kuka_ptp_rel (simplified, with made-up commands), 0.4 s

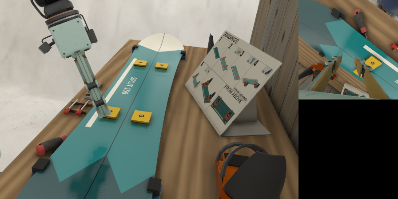R joints 101 19 136 61 -1 82, -97 -622 101, -9 -42 -90, 89 37 -26, 56. Torso joints 20. Base. Camera -764 -834 483, 88 10 -46, 14 -99 7

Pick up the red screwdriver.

PTP_REL {A1 5.56, A2 0.01, A3 -0.33, A4 -3.07, A5 8.16, A6 1.59}
